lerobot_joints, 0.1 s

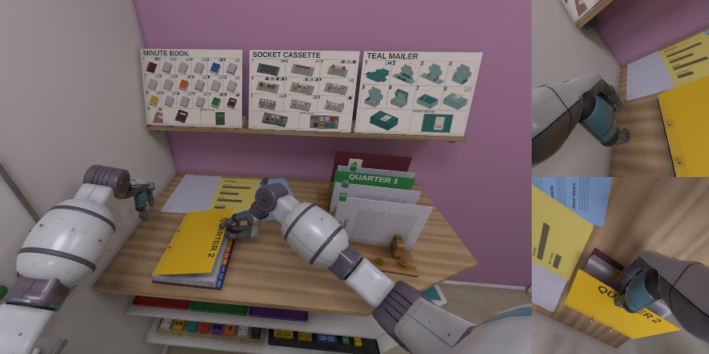R joints 35 30 -21 92 56 -77 142, 755 -180 85, 51 80 -33, -16 -29 -95, 0, tips 21 46 153, 34 67 154, 8 66 155. L joints 60 14 -37 72 25 -69 19, 896 64 157, 6 -2 -100, -98 20 -6, 52, tips 21 -22 153, 30 -94 154, 6 -94 154. Torso joints 555. Base. Head -26 34. Camera 126 -39 734, 75 -36 -56, -44 -90 0
{"right_j1.pos": 35.3, "right_j2.pos": 29.9, "right_j3.pos": -21.4, "right_j4.pos": 91.6, "right_j5.pos": 56.3, "right_j6.pos": -77.0, "right_j7.pos": 142.2, "right_grip.pos": 0, "right_thumb_x.pos": 20.9, "right_thumb_y.pos": 46.0, "right_thumb_z.pos": 153.3, "right_index_x.pos": 33.6, "right_index_y.pos": 66.7, "right_index_z.pos": 154.0, "right_middle_x.pos": 7.5, "right_middle_y.pos": 66.1, "right_middle_z.pos": 154.8, "left_j1.pos": 59.7, "left_j2.pos": 14.2, "left_j3.pos": -36.8, "left_j4.pos": 72.2, "left_j5.pos": 25.1, "left_j6.pos": -69.1, "left_j7.pos": 19.3, "left_grip.pos": 43, "left_thumb_x.pos": 21.4, "left_thumb_y.pos": -22.1, "left_thumb_z.pos": 153.2, "left_index_x.pos": 29.7, "left_index_y.pos": -94.0, "left_index_z.pos": 154.3, "left_middle_x.pos": 5.5, "left_middle_y.pos": -94.5, "left_middle_z.pos": 154.1, "t1.pos": 555.2, "forward.pos": 0.0, "left.pos": 0.0, "turn_left.pos": 0.0, "pan.pos": -25.9, "tilt.pos": 33.9}

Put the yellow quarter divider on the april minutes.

{"right_j1.pos": 38.5, "right_j2.pos": 30.7, "right_j3.pos": -24.7, "right_j4.pos": 91.5, "right_j5.pos": 52.8, "right_j6.pos": -83.5, "right_j7.pos": 145.8, "right_grip.pos": 0, "right_thumb_x.pos": 21.1, "right_thumb_y.pos": 45.9, "right_thumb_z.pos": 153.2, "right_index_x.pos": 33.6, "right_index_y.pos": 67.7, "right_index_z.pos": 154.0, "right_middle_x.pos": 7.5, "right_middle_y.pos": 67.1, "right_middle_z.pos": 154.8, "left_j1.pos": 59.7, "left_j2.pos": 14.2, "left_j3.pos": -36.8, "left_j4.pos": 72.3, "left_j5.pos": 25.1, "left_j6.pos": -69.1, "left_j7.pos": 19.3, "left_grip.pos": 44, "left_thumb_x.pos": 21.2, "left_thumb_y.pos": -22.1, "left_thumb_z.pos": 153.1, "left_index_x.pos": 29.6, "left_index_y.pos": -94.0, "left_index_z.pos": 154.3, "left_middle_x.pos": 5.8, "left_middle_y.pos": -94.1, "left_middle_z.pos": 154.5, "t1.pos": 555.3, "forward.pos": -0.1, "left.pos": -0.1, "turn_left.pos": 0.0, "pan.pos": -25.9, "tilt.pos": 34.0}
